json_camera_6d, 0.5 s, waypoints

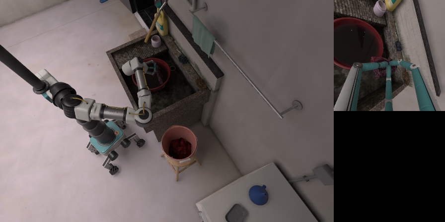R -90 -329 1508, 50 -19 84, 86 8 -50, 2, tips 0 -11 196, 8 1 200, -4 -1 199. Base. Camera 2230, -9 -42 -90
{"arm": {"position": [-0.090, -0.329, 1.508], "rotation": [-0.031, -0.979, -0.203, 0.863, 0.077, -0.500], "gripper": 0.002, "thumb": [0.000, -0.011, 0.196], "index": [0.008, 0.001, 0.200], "middle": [-0.004, -0.001, 0.199]}, "base": [0.000, 0.000, 0.000]}

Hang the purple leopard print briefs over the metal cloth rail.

{"arm": {"position": [-0.090, -0.329, 1.508], "rotation": [-0.030, -0.978, -0.204, 0.862, 0.078, -0.500], "gripper": 0.068, "thumb": [0.000, 0.021, 0.181], "index": [-0.043, -0.025, 0.166], "middle": [0.045, -0.025, 0.165]}, "base": [0.058, 0.109, -0.021]}
